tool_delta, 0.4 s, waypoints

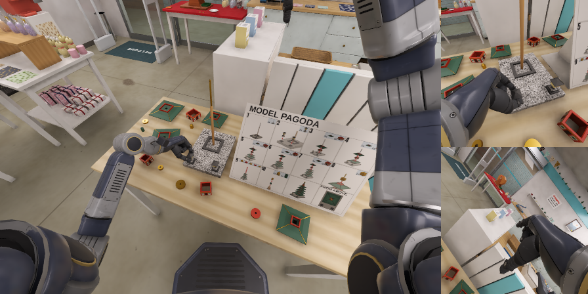R 147 82 515, 16 89 42, -10 -41 91, 72, tips 15 -12 123, 16 105 124, 6 44 75, -10 40 66, -22 39 60. L -125 542 374, 49 86 -16, -31 1 -95, 4, tips 15 -33 124, 16 -58 125, 7 -45 63, -10 -43 56, -22 -42 51. Base. Camera 595, 0 79 61, 100 0 0

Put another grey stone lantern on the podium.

R500500500500500500499t500500500i500500500m500500500r500500500l500500500 L500500500500500500504t500503500i499497500m500500500r500500500l500500500
